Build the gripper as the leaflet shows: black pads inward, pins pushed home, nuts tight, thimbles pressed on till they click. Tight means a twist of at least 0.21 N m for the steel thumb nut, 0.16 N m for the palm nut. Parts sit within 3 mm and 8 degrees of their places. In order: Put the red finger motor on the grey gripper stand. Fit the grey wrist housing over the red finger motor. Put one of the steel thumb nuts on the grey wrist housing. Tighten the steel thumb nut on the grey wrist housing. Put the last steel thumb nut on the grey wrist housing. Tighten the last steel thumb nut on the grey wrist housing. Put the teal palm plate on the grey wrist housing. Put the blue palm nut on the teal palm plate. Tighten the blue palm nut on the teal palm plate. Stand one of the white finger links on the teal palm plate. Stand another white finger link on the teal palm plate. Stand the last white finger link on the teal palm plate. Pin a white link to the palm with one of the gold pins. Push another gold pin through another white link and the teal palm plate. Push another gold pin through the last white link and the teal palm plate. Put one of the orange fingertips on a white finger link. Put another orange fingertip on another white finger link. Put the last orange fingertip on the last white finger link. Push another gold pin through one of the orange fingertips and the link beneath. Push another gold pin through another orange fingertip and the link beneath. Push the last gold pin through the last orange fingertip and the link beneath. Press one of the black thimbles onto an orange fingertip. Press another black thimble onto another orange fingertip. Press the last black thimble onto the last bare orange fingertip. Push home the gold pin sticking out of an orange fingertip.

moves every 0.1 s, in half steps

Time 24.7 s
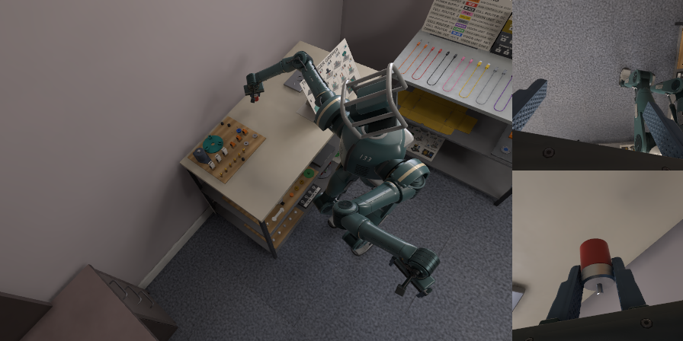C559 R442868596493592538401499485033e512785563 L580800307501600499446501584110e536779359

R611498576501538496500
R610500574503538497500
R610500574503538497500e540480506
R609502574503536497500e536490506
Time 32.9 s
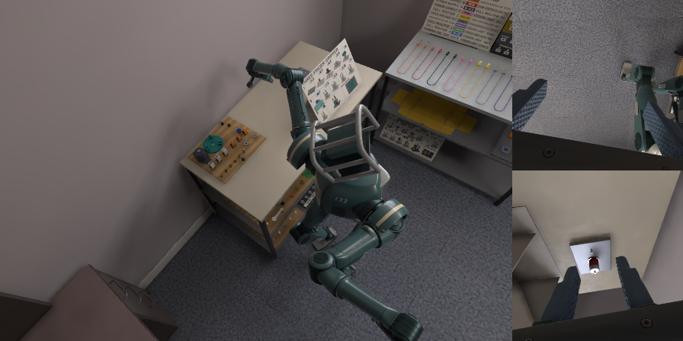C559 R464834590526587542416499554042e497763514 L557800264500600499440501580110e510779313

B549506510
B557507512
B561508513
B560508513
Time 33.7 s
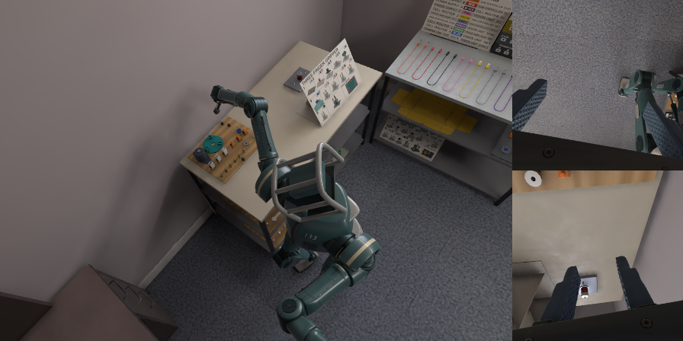C559 R422834554524586544413499549042e459763479 L535800234501600500435501576110e485779280

hold
hold
hold
hold
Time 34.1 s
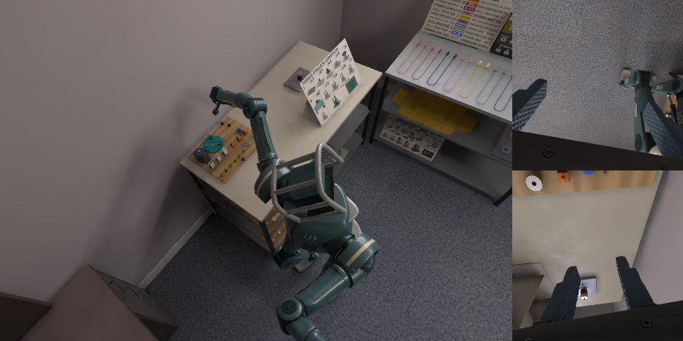C559 R421834552524586544413499549042e457763477 L535800233501600499435501576110e484779278

R498498498
hold
hold
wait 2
R500504500 L500504500
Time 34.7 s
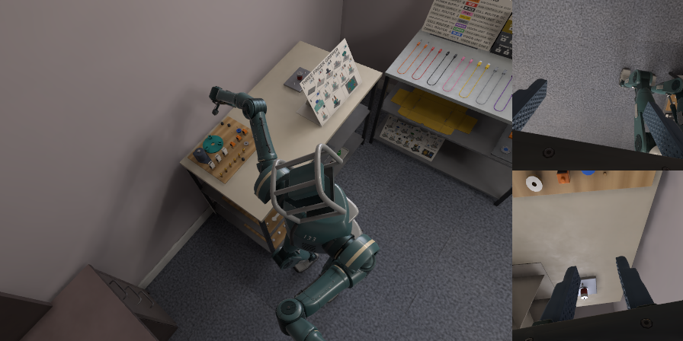C559 R420834552524586544413499549042e457763477 L535800233501600499435501576110e484779278

R500514500e500514500 L500514500e500514500
R500528500e500530500 L500528500e500528500
R500540500e500540500 L500540500e500540500
R500550500e498544502 L500550500e498546500
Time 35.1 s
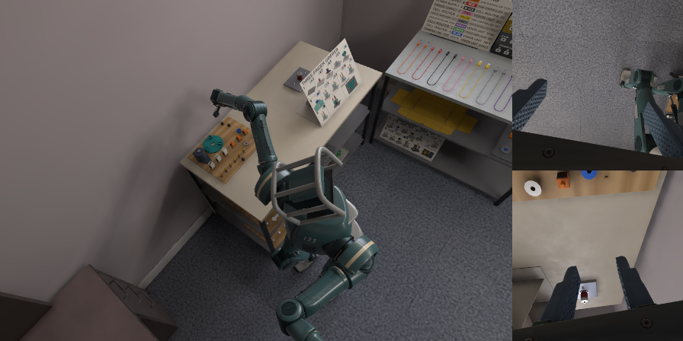C559 R420838552524586544413499549042e457768477 L535805233501600499435501576110e484784278

R500552500e498544502 L500552500e498548500
R500546500e500542500 L500544500e498544500
R500540500e500540500 L500540500e500540500
R500536500e500538500 L500536500e500538500
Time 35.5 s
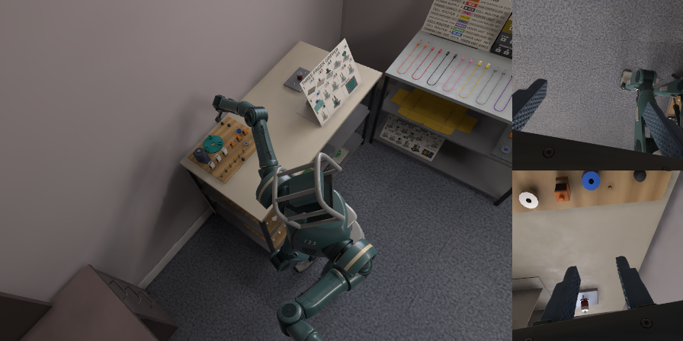C559 R420849552524586544413499549042e457778477 L535815233501600499435501576110e483794278

R500538500e500538500 L500538500e500538500
R500536500e500538500 L500536500e500538500
R500538500e500540500 L500538500e500538500
R500540500e500540500 L500540500e500540500
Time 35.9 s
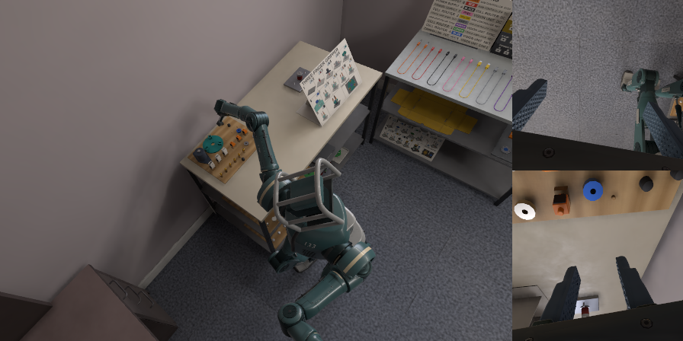C559 R420857552524586544413499549042e457786477 L535823233501600499435501576110e483802278

R500540500e500540500 L500540500e500540500
R500540500e500540500 L500540500e500540500
R500538500e500540500 L500538500e500538500
R500532500e502538498 L500532500e502536500
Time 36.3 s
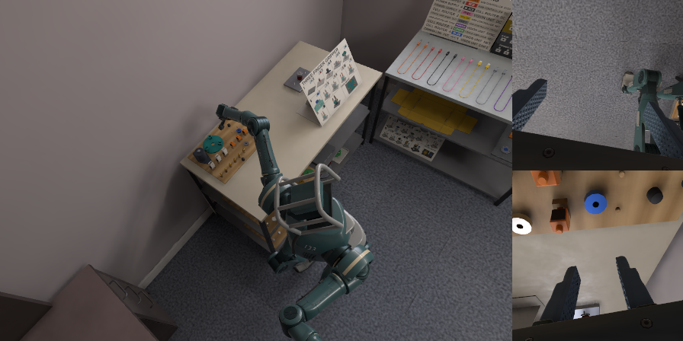C559 R420865552524586544413499549042e457794477 L535832233501600499435501576110e483811278

R500520500e502528498 L500520500e504526500
hold
hold
hold
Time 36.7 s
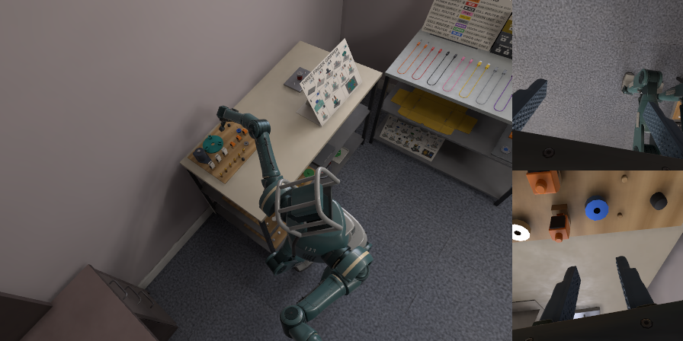C559 R420869552524586544413499549042e457798477 L535835233501600499435501576110e484814278

hold
hold
R487486491498500502530
R468474478494502504500
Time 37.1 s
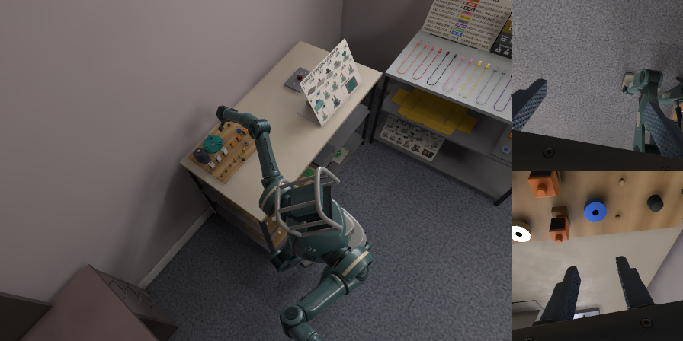C559 R418867551523587543413499549042e457797477 L535835233501600499435501576110e484814278

R441470459489504507500
R415476440483504511500
R400484430479506514500
R396490426479506514500
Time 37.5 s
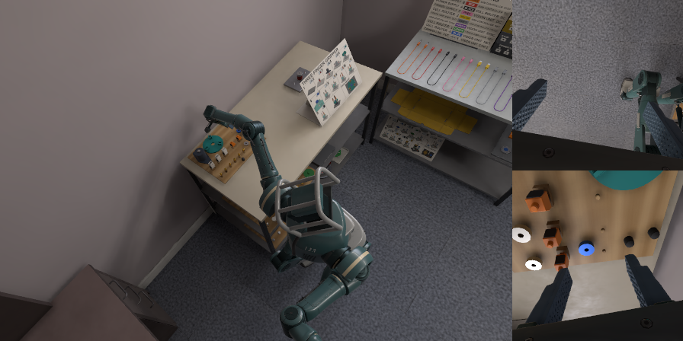C559 R400862538517594531415498552066e450798475 L535835233501600499435501576110e484814278

R394498424477506514500
R392502424477506516500
R392508426477506516500
R394512426479506514500
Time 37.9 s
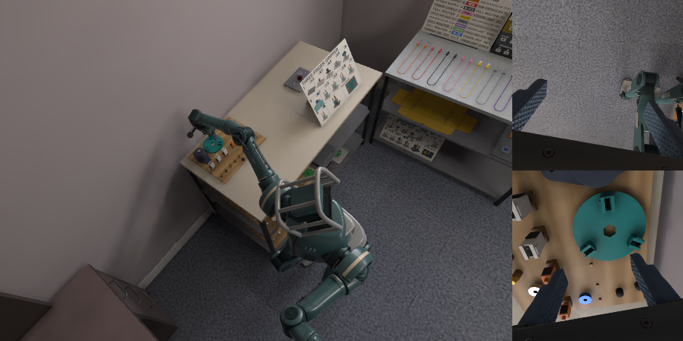C559 R377863522507599515417498556072e437804473 L535835233501600499435501576110e484814278

R400518430479506512500
R411524437479506512500
R436532455485506509500
R462532475
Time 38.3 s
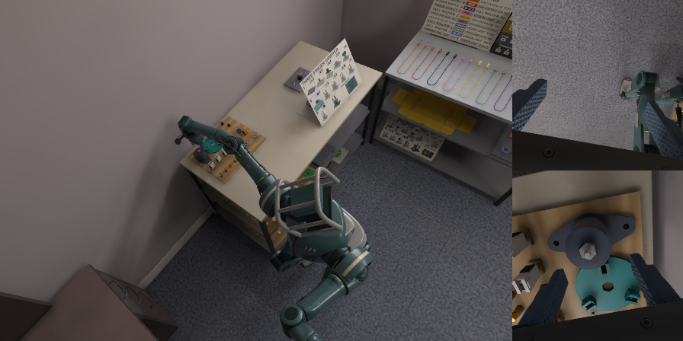C559 R361867511501600503420499560072e424814469 L534835233501600499435501576110e484814278

R483518489498500502500
hold
hold
hold
hold
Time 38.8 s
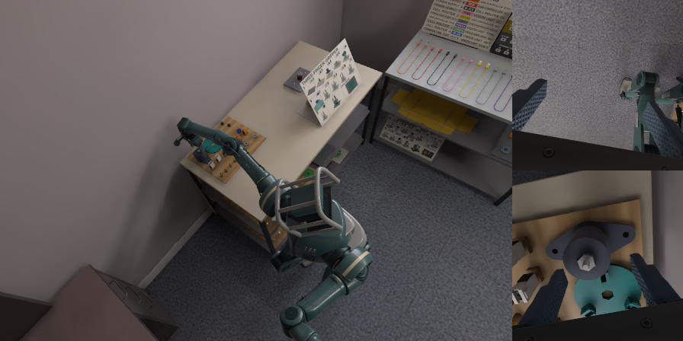C559 R359870509500600502420499560072e422816469 L535835233501600499435501576110e484814278

R501510488500498502500
R504522478500496502500
R507534481
R503540492
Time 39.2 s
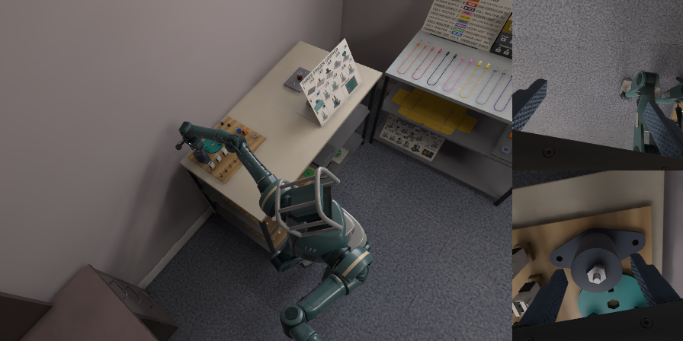C559 R360874506499600502419498558072e426814471 L535835233501600499435501576110e484814278

R500536498
R500526500
R500514502
hold
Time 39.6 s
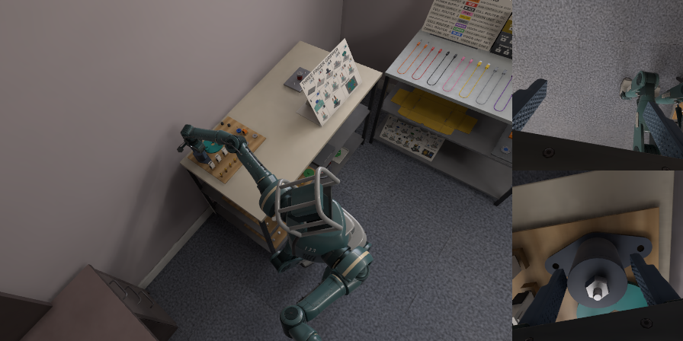C559 R360880506499600502419498558072e426815471 L535835233501600499435501576110e484814278

hold
R500500500500500500476
hold
hold
hold
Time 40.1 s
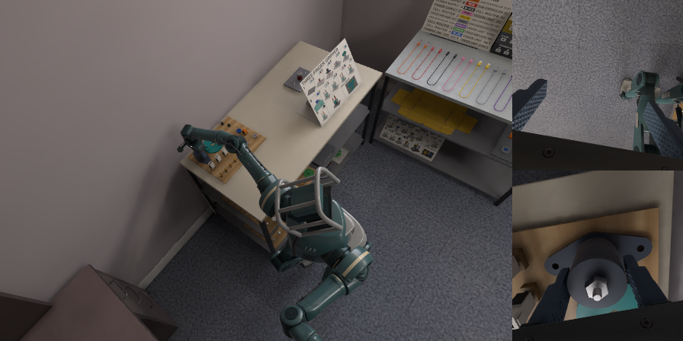C559 R360880506499600502419498558058e426816471 L535835233501600499435501576110e484814278

hold
hold
hold
R500500500500500500490
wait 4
R500478500
R500454500
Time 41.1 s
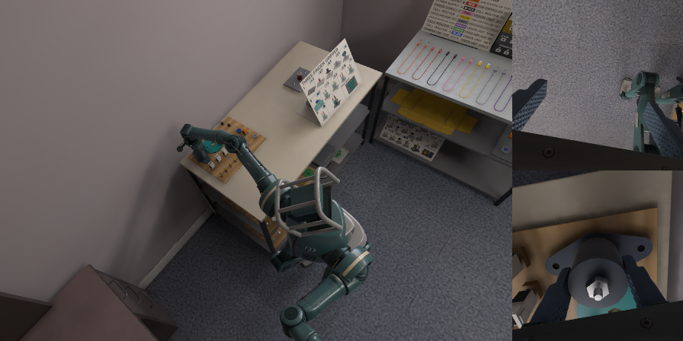C559 R360877506499600502419498558056e426815471 L534835233501600499435501576110e484814278

R502424502
R502410502
R500420500
R500444500
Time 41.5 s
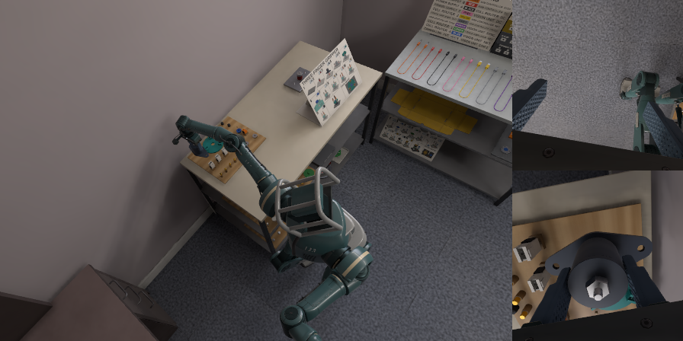C559 R360860506499600502419498558056e426810469 L535835233501600499435501576110e484814278

R500472500
hold
hold
hold
R500496500 L500496500
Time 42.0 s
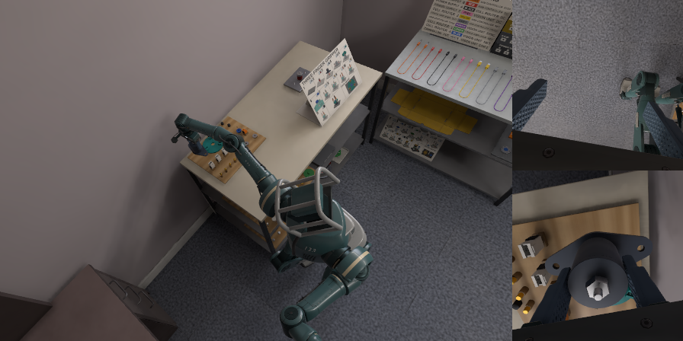C559 R360858506499600502419498558056e425809468 L535835233501600499435501576110e484814278

R500486500e500490502 L500488500e500486500
R500474500e500476502 L500474500e500472500
R500460500e500462500 L500462500e500460500
R500450500e498456498 L500450500e502454500
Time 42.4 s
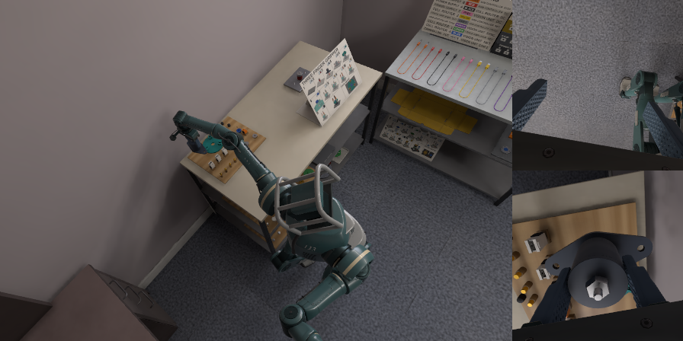C559 R360853506500600502419498558056e425805468 L535830233501600499435501576110e484809278

R500446500e498452498 L500446500e502450500
R500450500e498454498 L502450500e502452500
R500454500e500456498 L500456498e502456500
R500456500e500458500 L500460498e500460500
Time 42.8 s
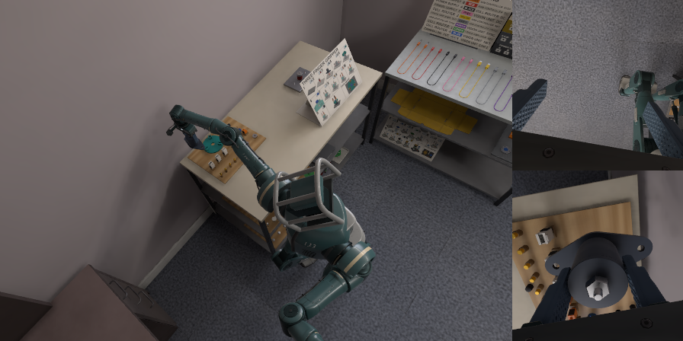C559 R360841506500600502419498558056e425795468 L534818233501600499435501576110e484799278

R500458500e500458500 L500460500e500460500
R500460500e500458500 L502460500e500460500
R500458500e500458500 L500458500e500458500
R500456500e500458500 L500458500e500458500
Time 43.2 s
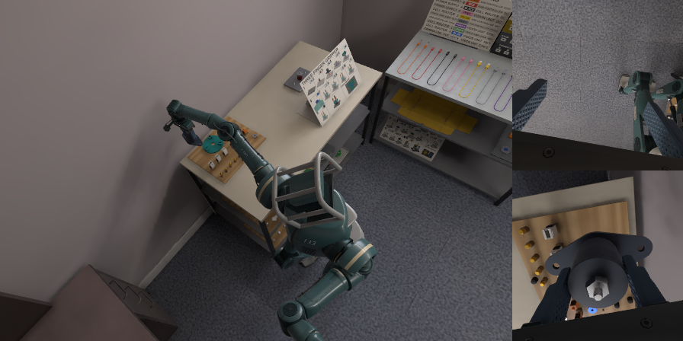C559 R360833506500600502419498558056e425786468 L535810233501600499435501576110e484790278

R500456500e500458500 L500458500e500458500
R500458500e500458500 L500460500e500458500
R500464500e502458502 L500466500e498462500
R500476500e504466504 L500476500e496470500
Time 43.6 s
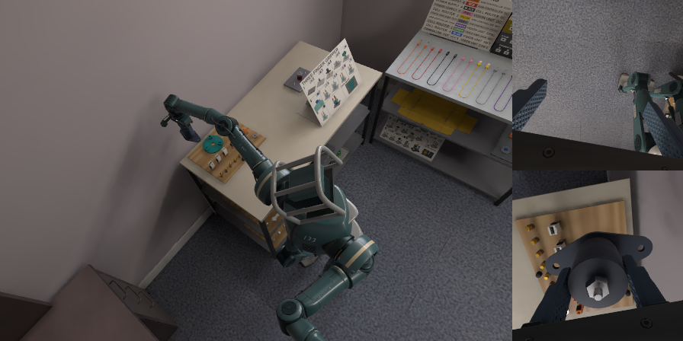C559 R360825506499600502419498558056e425777468 L535801233501600499435501576110e484781278

R500488500e502482502
L500498500
hold
hold
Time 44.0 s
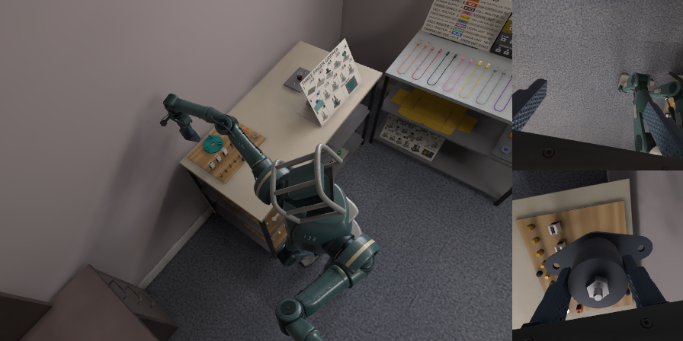C559 R360824506500600502419498558056e425775468 L534800233501600499435501576110e484779278

R502498500
B499500500
B493499499
B482498496
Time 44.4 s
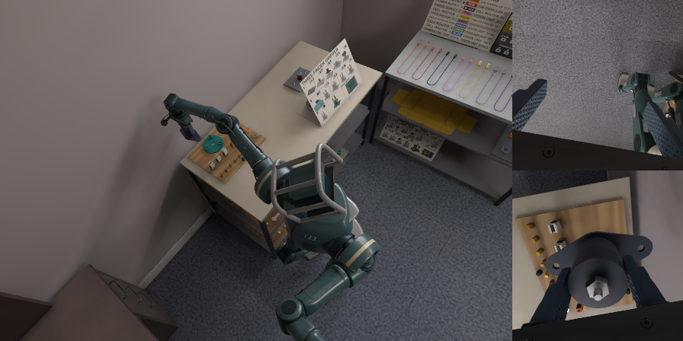C559 R361824508500600502419498558056e426775469 L535800234501600500435501576110e484779279

B470496493
B458495490
B448494489
B441494487
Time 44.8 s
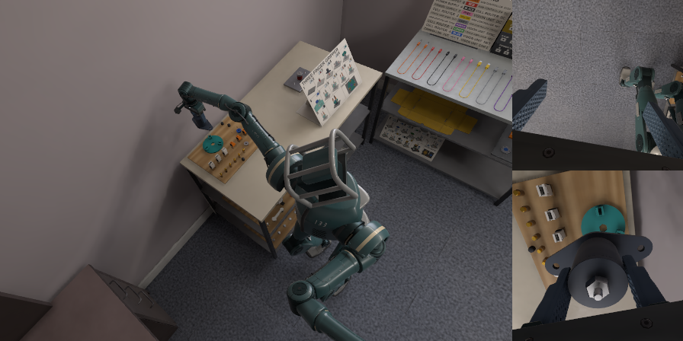C559 R378824526500600502421498561056e440775484 L544800247501600499437501578110e493779292

B437493486
B436493486
B437493486
B440494486
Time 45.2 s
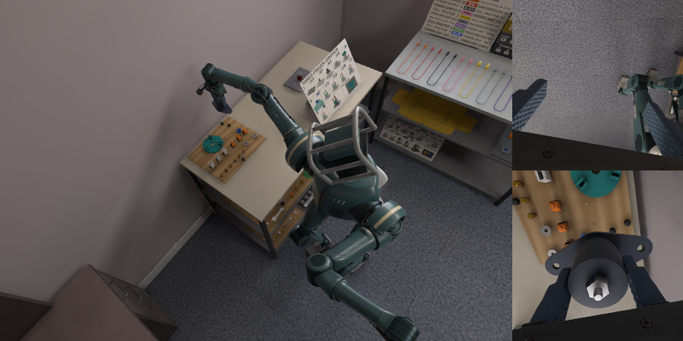C559 R401824549500600502423498564056e463775507 L556800264501600499440501580110e509779313

B446494488
B455495490
B466496493
B478497495
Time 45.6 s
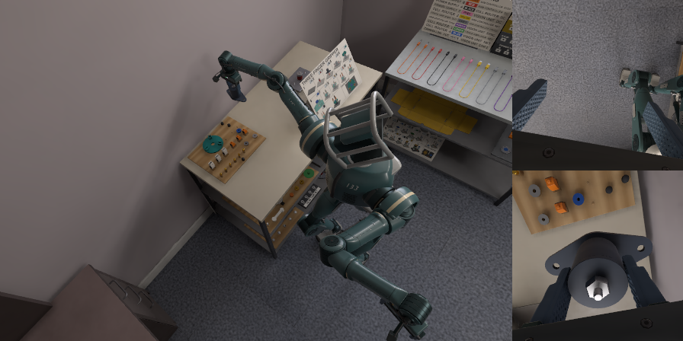C559 R422824568499600502425498566056e482775523 L568800278501600499443501582110e521779328

B490499498
B494498498
B486494496
B473489493
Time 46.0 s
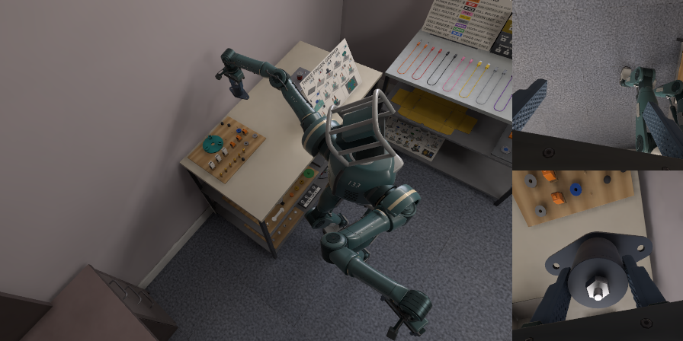C559 R424823571500600503425498567056e486775527 L568801280501600500444501583110e523779332

B461485491
B451481489
B444478487
B441477485
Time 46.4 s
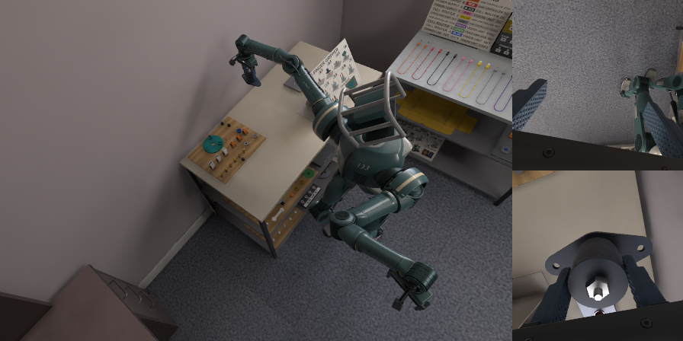C559 R444823597500600502428498569056e501775547 L577800301501600499447501585110e532779350

B440477485
B440477486
B444478487
B450481488
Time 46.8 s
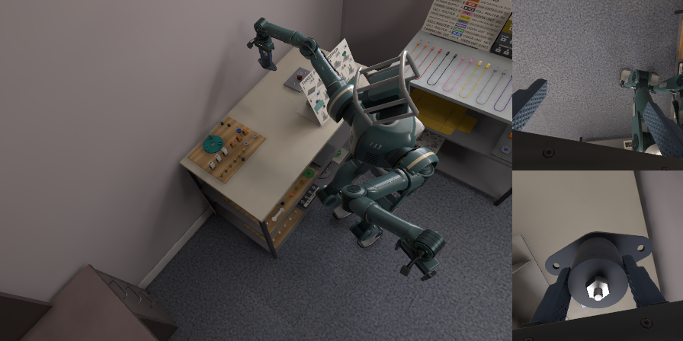C559 R467824624500600502431498572056e522775572 L588800323501600499450501587110e545779374

B459484490
B469488492
B481492495
B492497498
